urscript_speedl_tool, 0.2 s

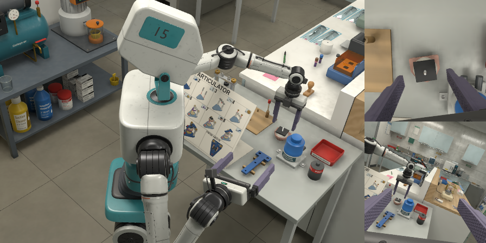R 254 971 979, 57 7 82, 81 -23 -55, 128. L 521 1293 1559, 0 100 0, 82 0 -57, 82. Base. Camera 2218, 3 64 77, 100 -5 0

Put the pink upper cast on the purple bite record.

speedl(in_tool([0.000, 0.000, 0.000, 0.00, 0.00, 0.00]), a=5) # right
rq_move(0) # right
speedl(in_tool([-0.001, 0.001, 0.003, 0.00, 0.00, 0.00]), a=5) # left
rq_move(91) # left
set_base([0.000, 0.000, 0.00])
